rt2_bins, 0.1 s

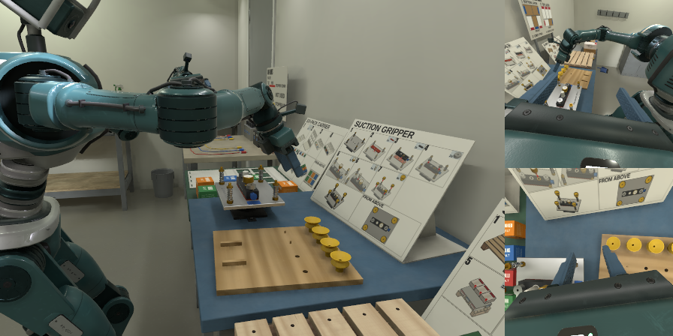R 576 -271 164, 50 -2 -87, -5 -100 0, 50. L 434 125 351, -15 -96 -22, -97 18 -14, 110. Base. Camera 106 -963 386, 44 86 -26, 89 -45 1

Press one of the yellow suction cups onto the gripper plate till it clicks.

0 133 114 113 128 128 111 140 128 128 128 128 128 128 0 128 128 128
